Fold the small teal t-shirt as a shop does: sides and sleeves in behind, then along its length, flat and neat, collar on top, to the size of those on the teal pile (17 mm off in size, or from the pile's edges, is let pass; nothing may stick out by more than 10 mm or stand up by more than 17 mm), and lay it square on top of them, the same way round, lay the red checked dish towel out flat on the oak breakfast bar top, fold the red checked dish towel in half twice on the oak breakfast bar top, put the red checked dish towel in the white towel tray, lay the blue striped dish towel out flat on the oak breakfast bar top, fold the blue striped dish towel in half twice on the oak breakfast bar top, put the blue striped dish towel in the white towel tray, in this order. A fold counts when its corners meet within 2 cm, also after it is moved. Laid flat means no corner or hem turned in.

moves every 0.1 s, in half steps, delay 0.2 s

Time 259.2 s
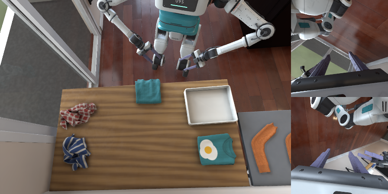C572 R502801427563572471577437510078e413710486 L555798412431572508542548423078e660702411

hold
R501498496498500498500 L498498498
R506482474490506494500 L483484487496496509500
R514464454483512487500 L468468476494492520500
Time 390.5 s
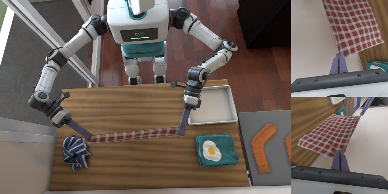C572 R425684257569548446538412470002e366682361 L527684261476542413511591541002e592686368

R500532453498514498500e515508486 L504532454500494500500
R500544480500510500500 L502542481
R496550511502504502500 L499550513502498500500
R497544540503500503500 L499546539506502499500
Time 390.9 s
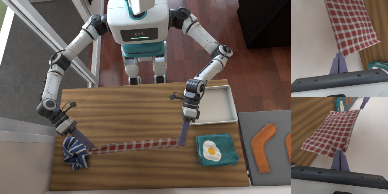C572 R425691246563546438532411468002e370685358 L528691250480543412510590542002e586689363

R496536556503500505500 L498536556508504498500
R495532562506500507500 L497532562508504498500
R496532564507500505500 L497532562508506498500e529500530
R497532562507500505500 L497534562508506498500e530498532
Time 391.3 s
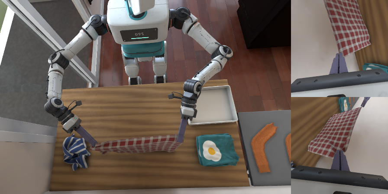C572 R424702254560549437534413465002e360689367 L527701259479546414511589545002e592693369

R497534562505498505500 L497534562507506496500
R495534562505498505500 L497534562507508496500
R495534562505500505500 L497534560508508498500
R497534560505500505500 L499534558508506498500
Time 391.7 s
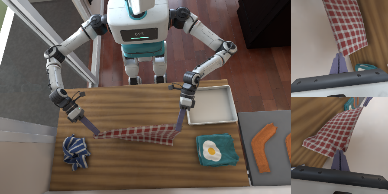C572 R424708267559553439537415462002e354690374 L527708271477550417514587548002e597694375

R496536556505500505500e476490540 L499538558508506498500
R496538554505500505500 L498538556510508498500
R496536556505500505500 L498538556509508496500
R496538556505498505500 L496536556507506496500
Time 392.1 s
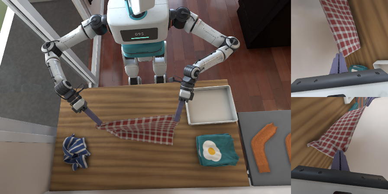C572 R423716280557557441540418459002e348690384 L526716284473554420517584552002e602695382

R496538554505498505500 L496538554508506498500
R497538550505500505500 L499538549508506498500
R496538548505500505500 L498538548507506496500
R496538546505500505500 L498536546507506496500
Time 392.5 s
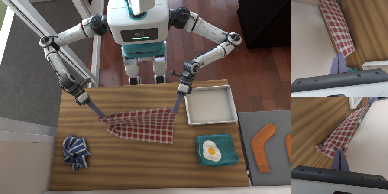C572 R423725294555561443543421456002e344689395 L525725298470560426522580556002e607696391

R497538544505500505500 L497538544509506496500
R497536544505500503500 L499538543509506496500
R497538544505500505500 L500540545507506496500
R496546546508500507500 L498544548507508496500
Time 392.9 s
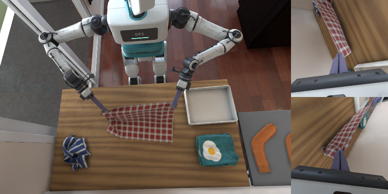C572 R422734304553565446546424454002e342688402 L525733308469565431527576559002e609696396

R497554550508500508500 L499552549509508496500
R497556550508500508500 L497556550511506495500
R497556550508502508500 L499556549511506493500
R496554546508500507500 L498556546511506493500
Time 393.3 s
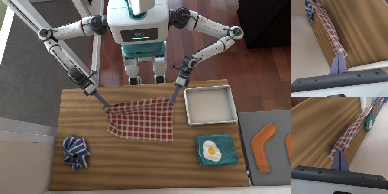C572 R422744315550570449550429450002e341688407 L525744319467570437532571562002e611697401

R497556542508500507500 L499556541509506496500e503502512
R496556538508500507500 L499556539509504496500e502502508
R498554537508500507500 L498554537509504496500
R498544529506500507500 L498544529507504496500
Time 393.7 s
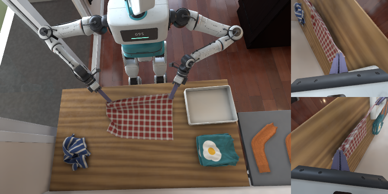C572 R421755323547575452552433447002e340687409 L524755327467575442537566565002e611698403

R498532519 L500534520
R497528515502502502500 L502528516503502497500
R497528515502502502500 L501526514
R499528515503500503500 L499528515503502497500
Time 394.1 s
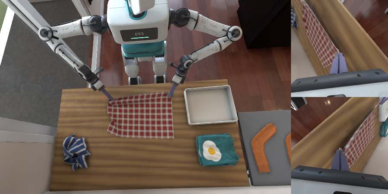C572 R421765330544578455555438445002e340688409 L524765334468578447540562567002e611700404

R499526515503500503500 L499526515
R498516509 L500516510
hold
hold
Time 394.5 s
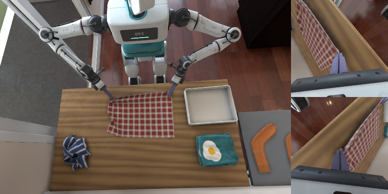C572 R421772333542580457556440443002e341689409 L524771337468580448542560568002e611702405

hold
hold
R492500512500504502500 L503500503502502500500
R487500525502508502500 L504502507502504500500
R485500532502510502500 L503502512502504500500
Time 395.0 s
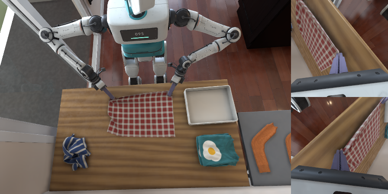C572 R421772334542580457556440443002e341689409 L524772338468580449542560568002e611702405

R482502531502510502500 L505502513502504498500
R482502531500510502500 L507502513503504497500
R482502529500510502500 L507504511503504497500
R484500518 L507502505
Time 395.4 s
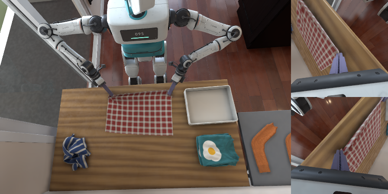C572 R418772341539580455552440439002e340685415 L524772340467580451545559567002e612700407

hold
hold
R489502498501504504500
hold
hold
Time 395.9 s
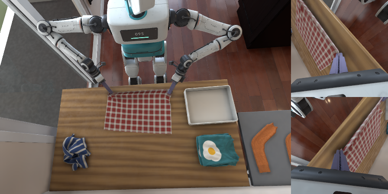C572 R418771344538580454550440438002e340683417 L524772341466581452546559567002e612700407

hold
hold
R498502498503504503500 L500500502502500498500
R503500497503504505510 L495500503503500497510
R503498497503502503506 L496498499502500498506
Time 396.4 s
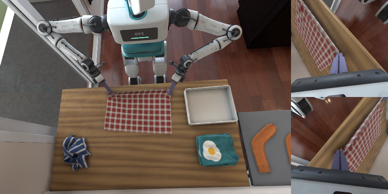C572 R418772344538580454550441437002e340683417 L524772341466581452546559567002e612700407

R501498496500502502510 L497496495500500498511
R501496496 L499496494
R505494495500500500506 L497496495502500500518
R505496495 L495494495
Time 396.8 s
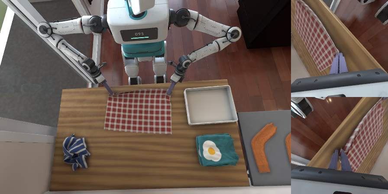C572 R419771343536582455550442436012e340685415 L523771341467582453547558567010e611701405

R502498498500500502500
R493496508505500505500 L506496507503500497500
R485494518510500508500 L512496518509500494500
R480496523512500510500 L513496522510500492500
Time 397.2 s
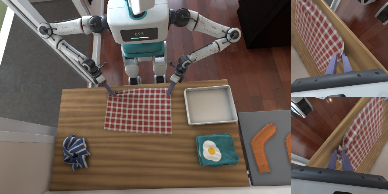C572 R419770343534583456552444435018e340685414 L523770341468583454547556568020e611701404

R481496525515500511500 L513498522510500492500
R483496524515500511500 L515498521511500493500
R484492520512500510503 L515494519513500493503
R490474508512500510500 L508474510512500491500
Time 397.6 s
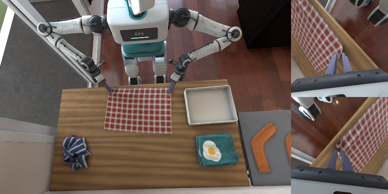C572 R415769349528590465555456430018e340684415 L526770345473588461550547573020e611699404

R495454497512500510507 L502454502510500492507
R500446492512500510500 L499446496509500494500
R502444491512500510504 L499444496509500494510
R500444490512500510500 L499444496511500493500
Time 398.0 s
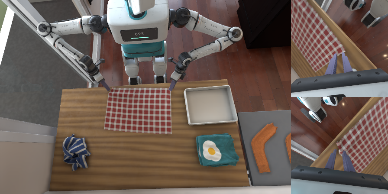C572 R413762349522594473558465426025e340684414 L527763347478592468552539576026e610698400

R500450492510500510500 L501448496511500493500
R501470496 L502470498
R500490498502500502500 L500492500
hold
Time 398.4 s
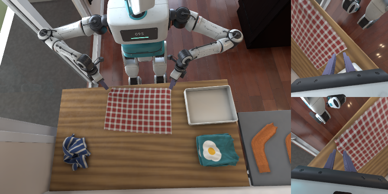C572 R413751347515597480560475424029e341687404 L527751346482595474554531578030e608695393

hold
hold
L500500500
R513514501503504503492
R534536507510510508500e521524430
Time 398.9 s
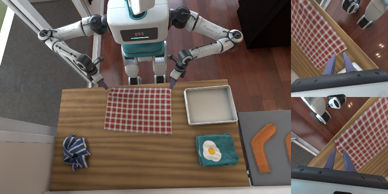C572 R413750347515597481560476424029e341687403 L527751346482595474554531578030e608694392

R547552510517516511483 Le500492498
R549554510517516513500
R550554511519516510492
R552554511519516510500
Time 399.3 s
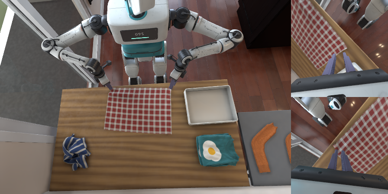C572 R421759349508599489554487417012e346692390 L527751346483595474554531578030e608694392

R539548508512512510500
R517538504505506505500
R502530502
R500528500
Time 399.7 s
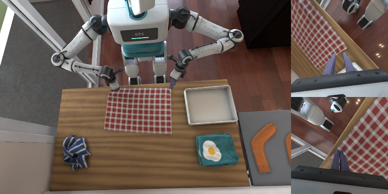C572 R430770351500600500546500411004e358702373 L527751346482595474554531578030e608693392

R499522504
R499510513
R497506521
R495506524
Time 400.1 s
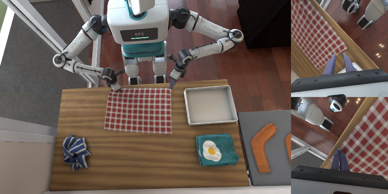C572 R430774352500600500546500411003e358704373 L527751346482595474554531578030e608693392

R494506526
R494506526
R494492520
R496470511
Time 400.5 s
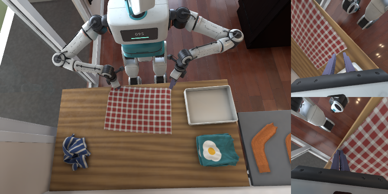C572 R430774356500600499546499411003e357704375 L527751346482595474554531578030e608693392

R498448502
R500442500
R500456500
hold
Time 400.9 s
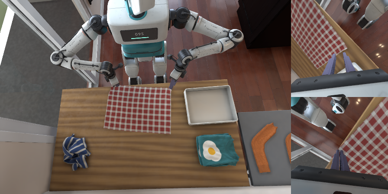C572 R429767358500600500546500411004e356702375 L527751346482595474554531578030e608693392

R500496500
hold
hold
R504510472
R508520445
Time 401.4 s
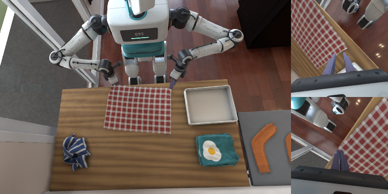C572 R429762358500600500546500411004e356700374 L527751346482595474554531578030e608693392

R508524435
R508522437
R506522437
R507522439e516504482
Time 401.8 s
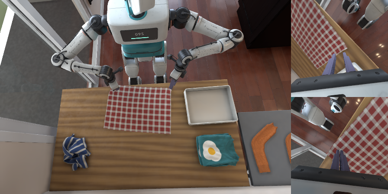C572 R430766348500600501546501411004e359701371 L527751346482595474554531578030e608693392

R505522460e513502487
R502522483
R499522496
R500520498
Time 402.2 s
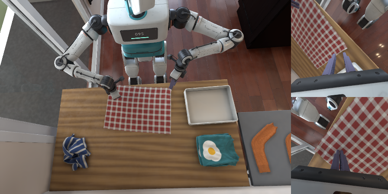C572 R431771336500600501546501411004e363703367 L527751346482595474554531578030e608693392

R498512511
R497504525
R497504531
R497504533
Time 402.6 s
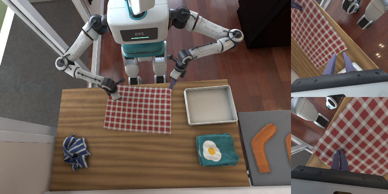C572 R431774336500600500546500411004e363704368 L527751346482595474554531578030e608693392

R496504536
R496504536
R496504536
R495500534
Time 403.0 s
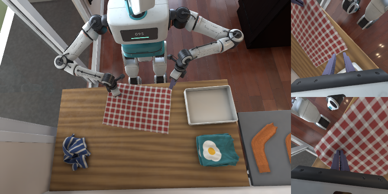C572 R431774343500600499546499411003e361704370 L527751346482595474554531578030e608693392

R497476523
R500452508
R500462500
hold
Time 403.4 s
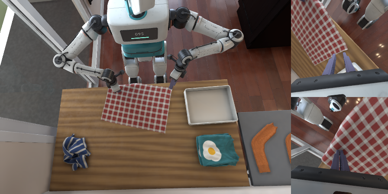C572 R430771349500600500546500411004e359703372 L527751346482595474554531578030e608693392

hold
R500500500
hold
hold
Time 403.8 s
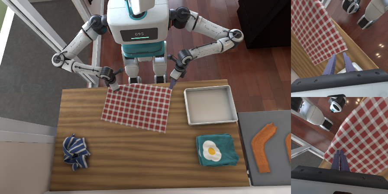C572 R430768349500600500546500411004e359702372 L527751346482595474554531578030e608693392

hold
hold
hold
hold
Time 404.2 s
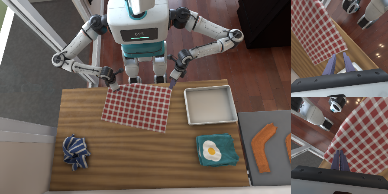C572 R430768349500600500546500411004e359702372 L527751346482595474554531578030e608693392

hold
hold
R489498478500510500500 L493510467503494497497
R479498453500520500500 L483518434507490496500
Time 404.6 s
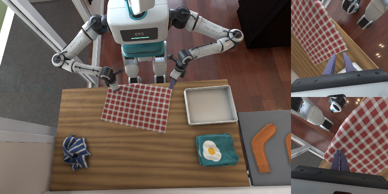C572 R430768349500600500546500411004e359702372 L527751346482595474554531578030e608693392

R475498444500522500500 L479522423507488496500
R476498446500522500500 L481522424505486497500
R476496446500522500500 L483520426505486497493
R476496446500522500500 L481520424505488497490
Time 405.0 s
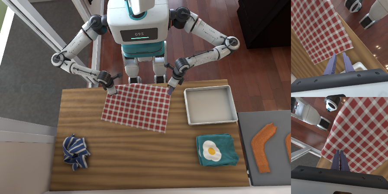C572 R427767341500600500535500406004e358701372 L524754334486597478550526583027e601697381

R476498446498522500500 L481520424505488497500
R476498446498522500500 L482520426505486497497
R476502446498522500500e506492490 L482520426505486497500
R476506446500522500500 L481522424505488497497
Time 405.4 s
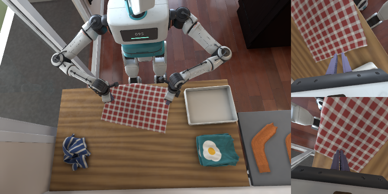C572 R421767329500600500519500402004e359701371 L520759318490598482542520589017e590699369

R476508446500520500500 L481522424506488499500
R476508446498520500500 L481520424503486497500
R476508446498522500500 L481520424503486497500
R476508446498522500500 L483520422505488497496
